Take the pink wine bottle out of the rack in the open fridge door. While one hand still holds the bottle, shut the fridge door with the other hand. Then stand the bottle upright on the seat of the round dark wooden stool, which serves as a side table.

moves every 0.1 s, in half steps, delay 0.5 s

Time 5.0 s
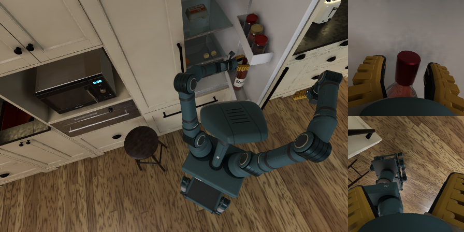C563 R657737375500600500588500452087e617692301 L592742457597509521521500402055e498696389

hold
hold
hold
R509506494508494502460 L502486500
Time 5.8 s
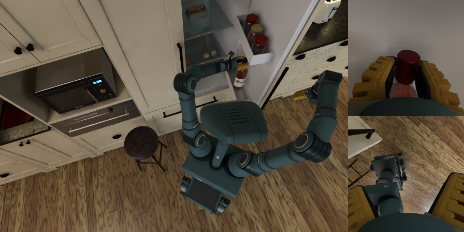C563 R657737375500600500588500452087e617692301 L591742457597509521521500402027e498696389

R520536500531478509460 L496426499
R512536513531478507460 L484444497
R504536519531480507460 L467460493
R498530518531478509460 L446474487500498498500
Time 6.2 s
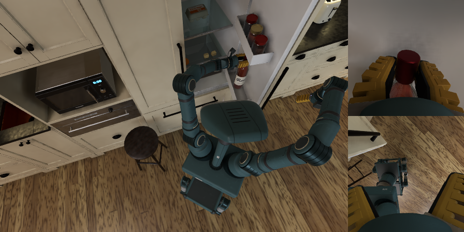C563 R662741373495599513592509461086e616692297 L592735457597510521521500402027e496695387

R495522515531478509470 L434486484500496498500
R495518515531480507500 L426494482
R494518517531478509500 L420496481502498498500
R492518519531478509500 L412500480502496498500
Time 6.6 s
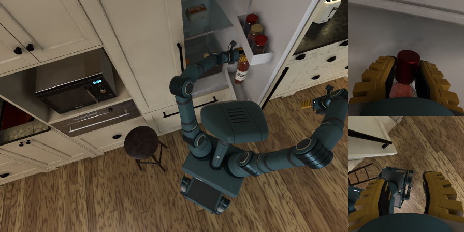C563 R665749374486593534596522481041e616692295 L589722456597510521521500402027e493693382

R490518520529478508500 L409504475
R489520524531478509500 L400510471500496498500
R486522528531478507500 L396516468500492498500
R483524531531478507500 L397522464502490498500
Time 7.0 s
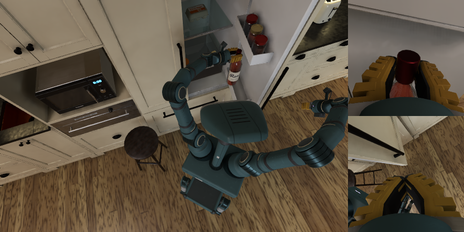C563 R665754378474582551596530502000e618693296 L575720453597509523523499403027e484692374

R483522533531478509500 L402526463502492498500
R480524535531478509500 L402530463500492500500
R480526539531478509500 L401534465500492500500e484508441
R478526538531478509500 L400534463502492498500e491508447
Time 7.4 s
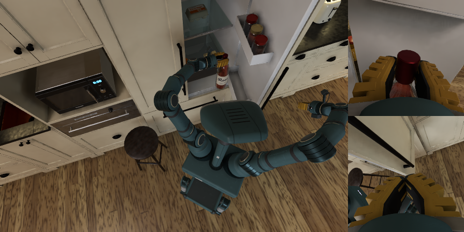C563 R662758384459566563591533525000e622694301 L554722448596509526527499404027e475693363

R480526539531480509500 L402532463502492498500
R480526539531480509500 L402532463500490498500
R480526539529480508500 L403534463500492498500
R480526539529478508500 L405538464502492498500
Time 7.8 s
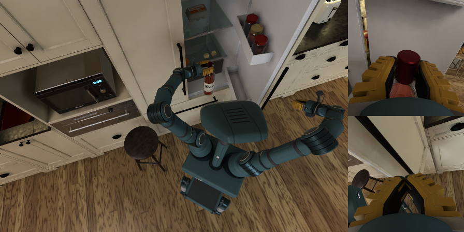C563 R658763391445548568583529547000e629698308 L532729440594510533533500406027e467695348

R480526539531478509500 L407540466502492498500
R480526539531478509500 L416536470500492498500
R478524538531480509500 L430532475500494498500
R483522531525484507500 L450524483
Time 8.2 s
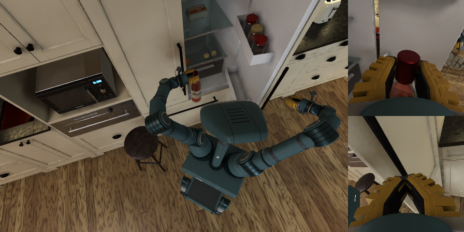C563 R654769400431528567573521565000e637704319 L510736432591510540540500408027e465696336

R489518524519486506500 L468514489500498500500
R493510513 L485506495500498500500
R498502502504498501500
L500496498
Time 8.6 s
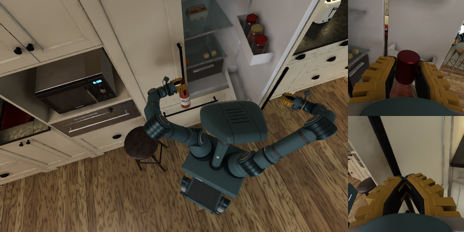C563 R649774409419509559559508580000e646714329 L491745425589509545545500411027e465697332

hold
R498500500 L498496498
R480500496 L491500496
R456500495 L477508491500498498500
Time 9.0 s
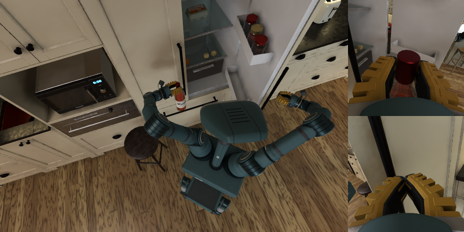C563 R647778414415500552552500585000e651722336 L484748423588509546547500412027e464697333

R440500494498502500500 L460518485500496498500e502496519
R432498492 L446528483500494500500
R423500488500504500500 L433536478502488502500
R407500487 L424544474500482500500
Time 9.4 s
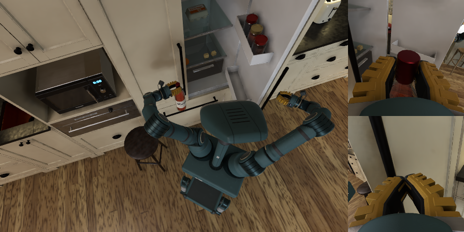C563 R646778414415500552552500585000e651722336 L484749423588509546547500412027e464697333

R396498490500504498500 L416550474498478498500
R395498494500506500500 L417550476500476500500
R392500498500506500500e467474501 L421550477500474502500e458524495
R391500504500506500500 L421552477498472500500e439542450
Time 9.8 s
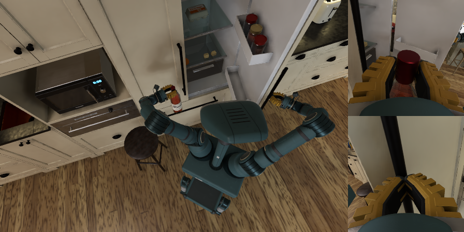C563 R634778412416500554554500584000e647717334 L475754420586509550550500414027e464697337

R392498508500506500500 L419554477498472498500e438548444
R395498513500506500500 L423554478500474500500e445550450
R396500519500506500500 L425556478500474500500e449552452
R401502522500506500500 L427554479500474500500e456552458
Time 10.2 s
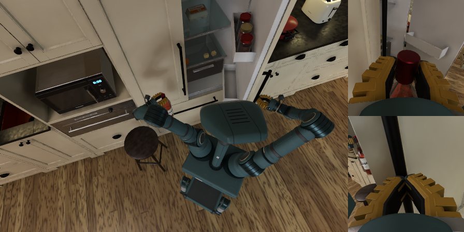C563 R612778409418500557557500582000e642711331 L457765414576509564565501424027e462697346

R420500520500506500500 L442544484498478500500e468540469
R443500517 L460530487498484498500e478530477
R454500515500502500500e465494529 L468522489500488498500e481528482
R456500517500504500500e433480537 L466524489500488500500e483528484
